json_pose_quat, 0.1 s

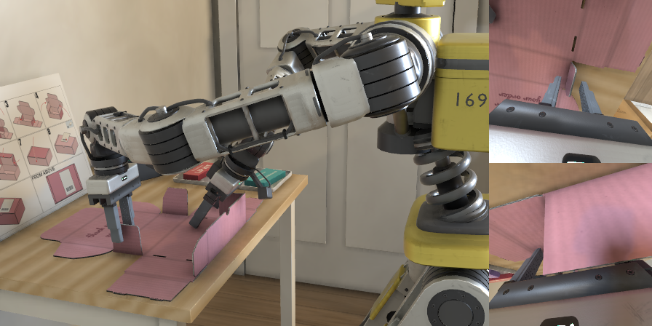R 459 -109 18, 57 0 -82, -1 100 0, 110. L 539 105 49, -10 0 -100, -1 100 0, 36. Base. Camera -73 1049 510, 34 -90 -29, -94 -35 -3
{"right": {"position": [0.459, -0.109, 0.018], "rotation": [0.298, -0.003, 0.954, 0.001], "gripper": 0.110}, "left": {"position": [0.539, 0.105, 0.049], "rotation": [0.050, 0.006, -0.999, 0.002], "gripper": 0.036}, "base": [0.000, 0.000, 0.000]}

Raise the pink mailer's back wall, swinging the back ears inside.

{"right": {"position": [0.458, -0.110, 0.007], "rotation": [0.299, -0.004, 0.954, 0.001]}, "left": {"position": [0.540, 0.106, 0.047], "rotation": [0.051, 0.006, -0.999, 0.001]}}
